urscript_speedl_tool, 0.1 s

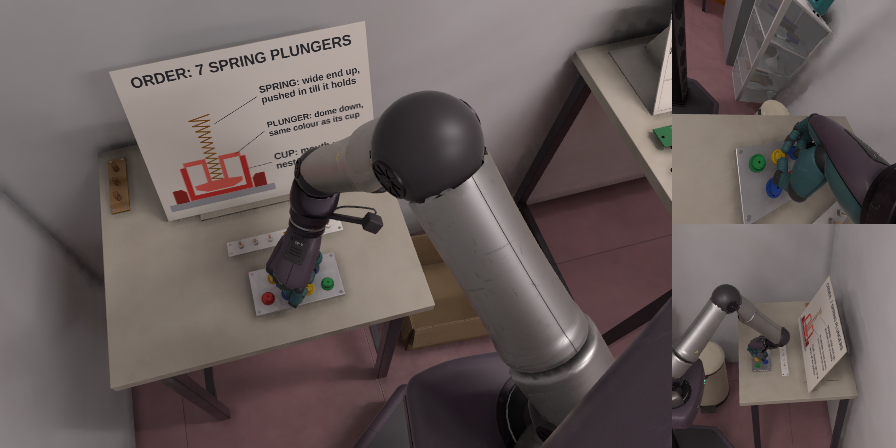R -73 882 337, 0 100 0, -43 0 -90, 1, tips 18 33 107, 19 55 108, 6 43 70, -9 40 63, -21 39 57. Base. Camera 898, -2 88 47, 100 2 0

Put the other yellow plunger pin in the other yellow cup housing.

speedl(in_tool([0.000, -0.004, -0.004, 0.00, 0.00, 0.00]), a=5)
rq_move(255)
set_thumb([0.000, 0.000, 0.000])
set_index([0.000, 0.000, 0.000])
set_middle([0.000, 0.000, 0.000])
set_ring([0.000, 0.000, 0.000])
set_little([0.000, 0.000, 0.000])
set_base([0.000, 0.000, 0.00])
